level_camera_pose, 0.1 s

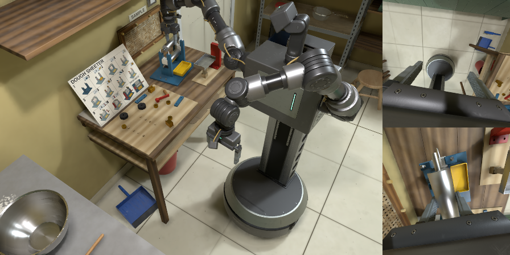R -173 1005 1675, 0 100 0, 89 0 -46, 43. L 75 885 692, 0 100 0, -75 0 66, 110. Base. Camera 1213, -4 73 68, 100 5 0
R457751669500600500589500454043 L519721423500600500425500566110 B500500500

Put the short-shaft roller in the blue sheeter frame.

R457754668500600500589500454033
